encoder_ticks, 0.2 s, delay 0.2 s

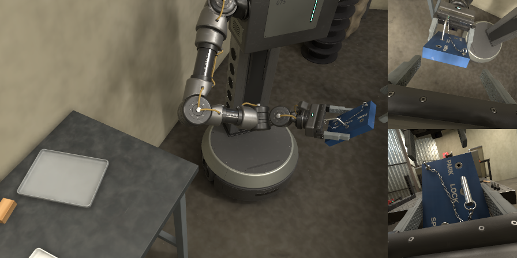R joints 55 33 -95 112 40 -11 -131, 555 4 164, 61 76 25, 78 -62 -2, 100. L joints 121 4 -126 59 -63 70 -154, 589 68 270, -28 -37 -88, -80 60 1, 110. Torso joints 702. Camera 1132 -673 1047, -61 18 -77, 29 96 0
2678,2418,962,3323,2498,1919,559,100,3430,2096,611,2717,1329,2848,292,110,702

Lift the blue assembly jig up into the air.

2683,2401,954,3314,2502,1936,552,90,3425,2102,626,2727,1326,2831,298,110,702
